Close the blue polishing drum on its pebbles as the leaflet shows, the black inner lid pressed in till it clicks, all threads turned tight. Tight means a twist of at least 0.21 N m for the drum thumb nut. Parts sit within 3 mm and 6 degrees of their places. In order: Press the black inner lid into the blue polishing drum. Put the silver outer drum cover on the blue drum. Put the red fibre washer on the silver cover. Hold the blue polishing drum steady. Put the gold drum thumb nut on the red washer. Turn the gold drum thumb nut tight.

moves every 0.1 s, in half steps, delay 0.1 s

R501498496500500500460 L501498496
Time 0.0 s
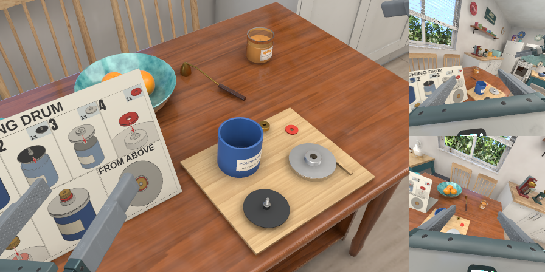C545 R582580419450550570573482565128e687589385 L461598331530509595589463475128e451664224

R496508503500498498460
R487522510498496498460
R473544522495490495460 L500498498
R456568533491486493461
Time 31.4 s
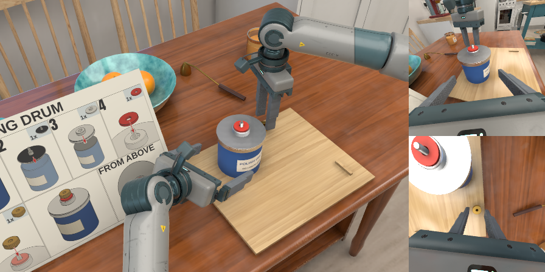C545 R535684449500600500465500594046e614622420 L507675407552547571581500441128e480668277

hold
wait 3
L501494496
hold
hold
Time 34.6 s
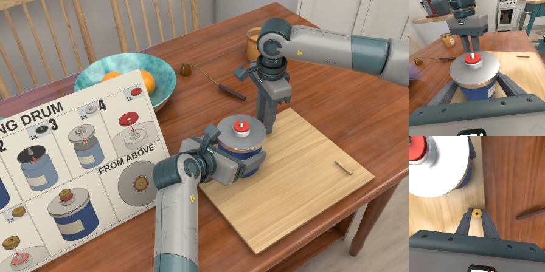C545 R534688449500600500464500593028e614623419 L519679423552547571581500441103e490662291

R487408478500470500500
R481398468500460500500
R479394467500456500500
R479396465500456500500
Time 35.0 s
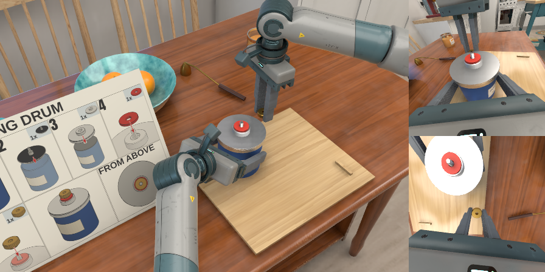C545 R531672445500600500446500584028e612618421 L519679423552547571581500441103e490662291

R479400465500456500500e471462506
R477412463500456500500e471452506
R476422459500454498500e475440506
R474434457500454498500e472446504
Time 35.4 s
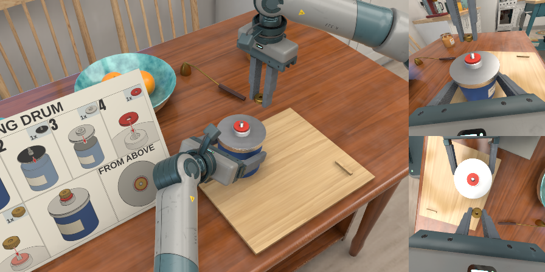C545 R527656439500600500426500567028e608610422 L519679423552547571581500441103e490662291

R473446453500454500500e470458502
R469460452498454500500e472466500 Le509500505
R468472448498454500500e474468502
R468484448500454500500
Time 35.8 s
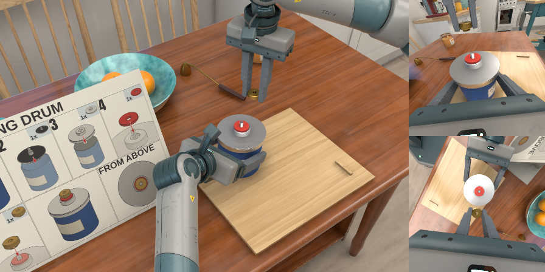C545 R522649431500600500410500544028e604603422 L519679423552547571581500441103e491662291

R468492448500456500500
R472500458500460500500
R479506469498466500500
R489510481498478500500
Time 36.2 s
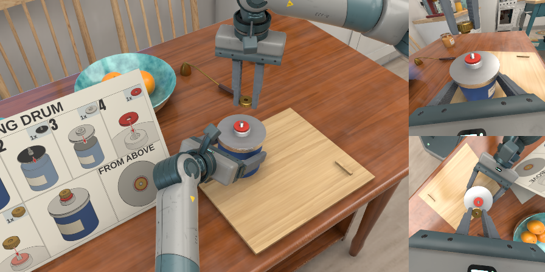C545 R518649424501600500402501521028e600602422 L519679423552547571581500441103e491662291

R496510488
hold
hold
R502498498
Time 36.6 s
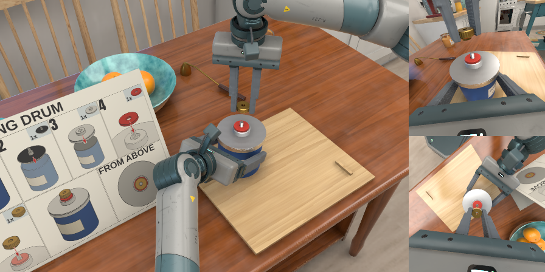C545 R517650423500600499401501517028e599602422 L519679423552547571581500441103e491662291

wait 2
R499508492
R498518486
R497526482502500502500
R498528484
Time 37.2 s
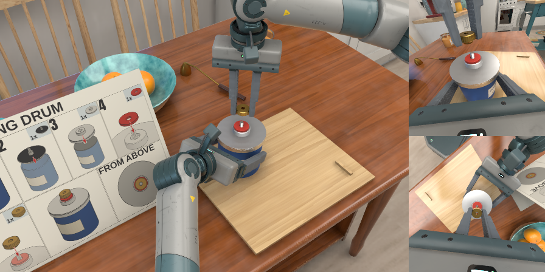C545 R517653421500600500401500517028e599604422 L519679423552547571581500441103e491662291

R501524490
R501520494
R501516496
R500514498500506500500
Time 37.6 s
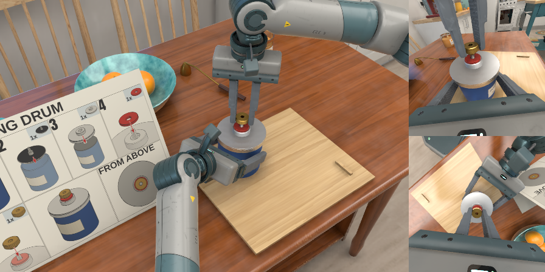C545 R517657421500600500401500517028e600606422 L519679423552547571581500441103e491662291

R500508498500542500500
R500502498500584500500
R500502498500616500500
R500502498500626500500e500498500
